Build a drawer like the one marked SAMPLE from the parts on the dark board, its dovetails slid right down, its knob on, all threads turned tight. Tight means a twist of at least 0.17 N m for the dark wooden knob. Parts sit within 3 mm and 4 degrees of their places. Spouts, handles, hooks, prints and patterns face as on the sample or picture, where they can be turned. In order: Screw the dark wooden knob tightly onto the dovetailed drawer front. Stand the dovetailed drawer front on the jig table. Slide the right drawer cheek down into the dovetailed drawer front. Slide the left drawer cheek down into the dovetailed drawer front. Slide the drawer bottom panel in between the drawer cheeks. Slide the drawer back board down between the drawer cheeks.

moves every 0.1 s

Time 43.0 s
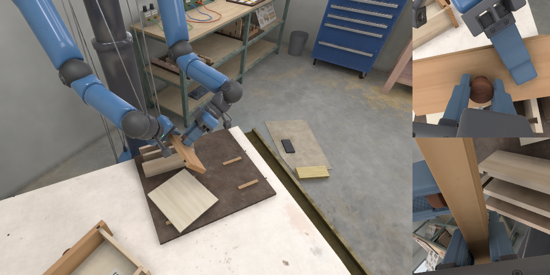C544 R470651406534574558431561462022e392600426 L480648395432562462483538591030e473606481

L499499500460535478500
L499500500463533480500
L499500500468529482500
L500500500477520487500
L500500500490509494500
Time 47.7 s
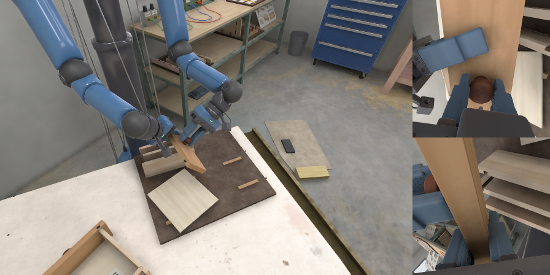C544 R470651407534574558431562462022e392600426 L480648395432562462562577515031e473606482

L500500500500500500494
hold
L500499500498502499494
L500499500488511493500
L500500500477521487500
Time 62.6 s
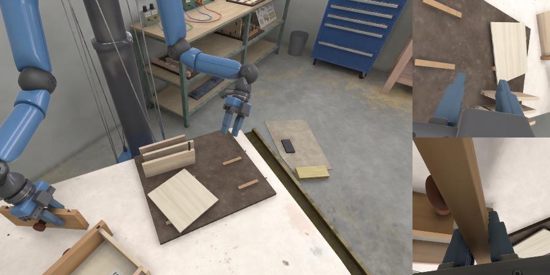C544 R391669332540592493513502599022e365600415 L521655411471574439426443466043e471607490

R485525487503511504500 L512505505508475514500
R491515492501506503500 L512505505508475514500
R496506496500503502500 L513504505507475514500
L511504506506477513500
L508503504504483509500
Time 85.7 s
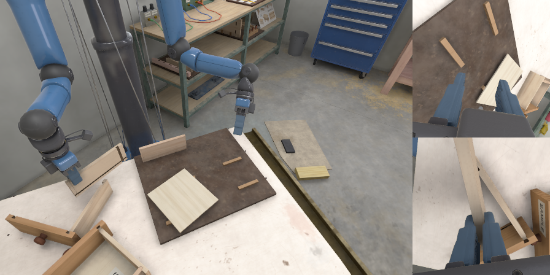C544 R394654358500600500580500441011e370606433 L529658415482576438478435427043e470608491

R453498477500487500500
R451498480500487500500
R450498483500487500500
R450498487500487500500
R451498490500488501500
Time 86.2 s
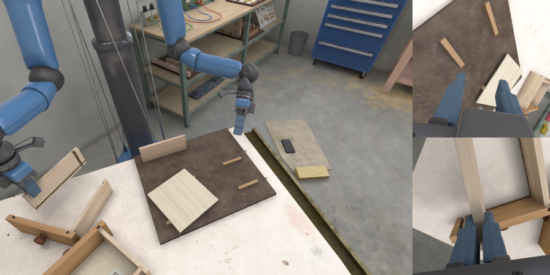C544 R367653347501600500593499463011e364604427 L529658414482576438478435427043e470608491

R454498492500489501500
R465498495500492500500
R478498497500495500500
R490499499
hold
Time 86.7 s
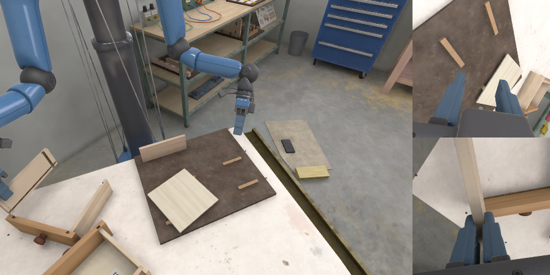C544 R351653344500600499597500475011e360603424 L529658414482576438478435427043e470608491

hold
hold
hold
R500501500
R500503500501500500500
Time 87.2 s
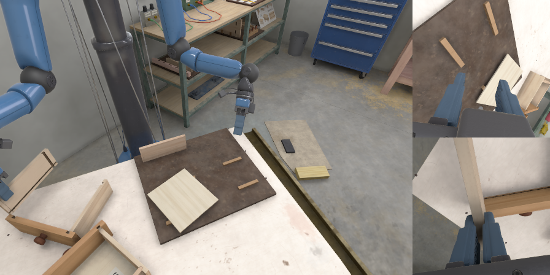C544 R351653344500600500597500475011e360603424 L529658414482576438478435427043e470608491

R500505500
R500507499
R500508500
R500507500
R500507500
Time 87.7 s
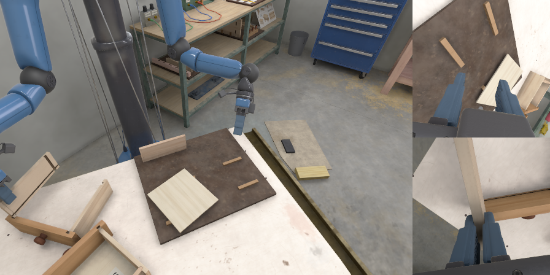C544 R351658344500600500597500475011e360603423 L529658414482576438478435427043e470608491

R500507501
R500505501
R500502500
R500500500
hold
hold
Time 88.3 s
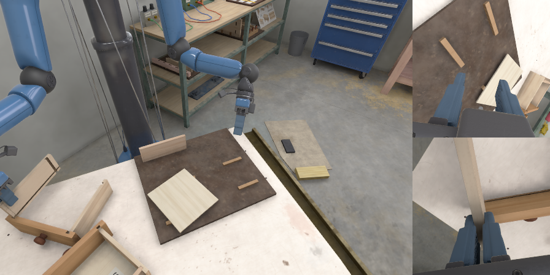C544 R351660344500600500597500475011e360603424 L529658414482576438478435427043e470608491

R500502501
R500505500
R500510500
R500514500
R500517500501500500500
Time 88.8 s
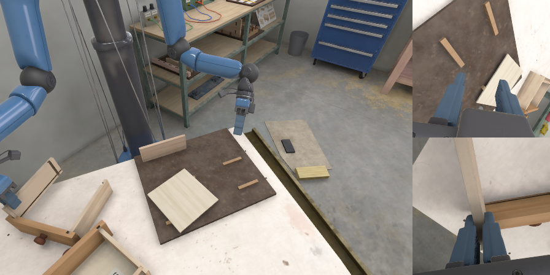C544 R351666344500600500597500475011e360603423 L529658414482576438478435427043e470608491

R500518500
R500516500
R500514500
R500513501
R500516501
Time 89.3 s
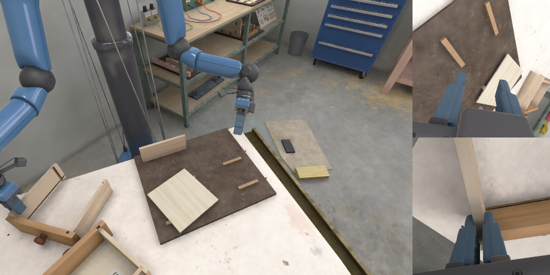C544 R351673344499600499597500475011e360603422 L529658415482576438478435427043e470607491

R500514501
R500511501
hold
hold
hold
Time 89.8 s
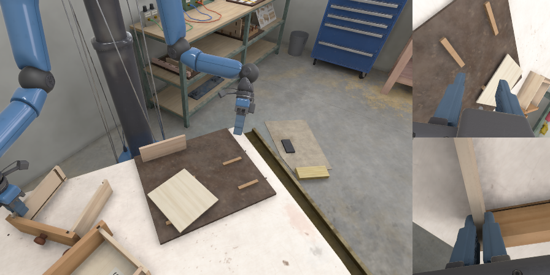C544 R351676344500600500597500475011e360603422 L529658415482576438478435427043e470608491

R500505501
R500507501
R500510501
R500512501
R500513501
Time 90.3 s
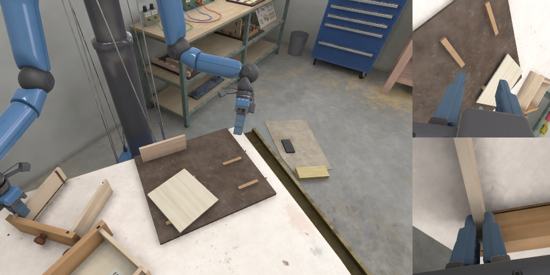C544 R351678344500600500597500475011e360603421 L529658415482576438478435427043e470607491

R500513501
R500511501
R500508501
R500507502
hold
hold
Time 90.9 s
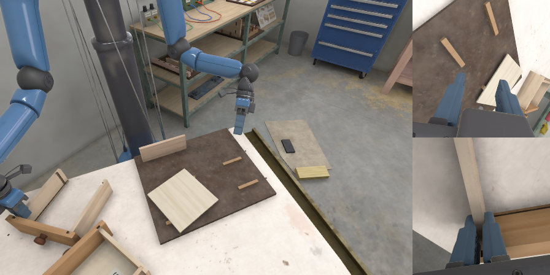C544 R351680344500600500597500475011e360602420 L529658415482576438478435427043e470607491

R500503501 L496502493499503501500
R500501501501500500521 L492505485498506502500
R500500501 L486509475496511503500
R500499501 L481511467494515504500
R500494501 L476511464492516505500
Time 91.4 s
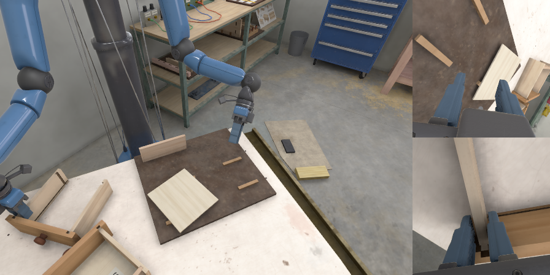C544 R351680344500600500597500475028e360603421 L523662404469571437470430435043e477606486

R501487500500499500500 L473510464491517506500
R502479501500497500500 L471507465491516506500
R505474502499495501500 L471504466491514505500
R513478505498487502500 L470502469492513505500
R521487508498479502468 L471500473492512505500
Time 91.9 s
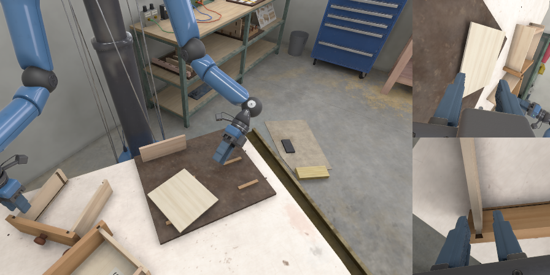C544 R354670345498600498599502486032e361604425 L507666385444556439463417457043e487601472

R527494510497474503500 L478500481494508504500
R529497511497472504500 L487500488497505503500
R530498511497471504500 L494499495
R530498511496471504500
R530498511496471504500
